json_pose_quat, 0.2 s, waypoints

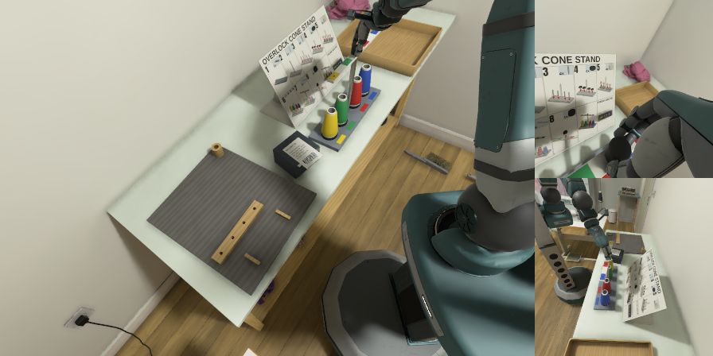R 132 -626 1090, 25 -7 -97, -25 -97 0, 27, tips 10 27 124, 22 68 126, 4 68 126. Base. Camera 380 177 1636, 7 -55 -83, -99 4 -11
{"arm": {"position": [0.132, -0.626, 1.090], "rotation": [0.019, 0.983, -0.127, 0.128], "gripper": 0.027, "thumb": [0.010, 0.027, 0.124], "index": [0.022, 0.068, 0.126], "middle": [0.004, 0.068, 0.126]}, "base": [0.000, 0.000, 0.000]}

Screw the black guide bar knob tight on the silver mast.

{"arm": {"position": [0.129, -0.626, 1.090], "rotation": [0.016, 0.986, -0.118, 0.119], "gripper": 0.043, "thumb": [0.012, 0.016, 0.124], "index": [0.021, 0.078, 0.126], "middle": [0.004, 0.077, 0.126]}, "base": [0.000, 0.000, -0.001]}
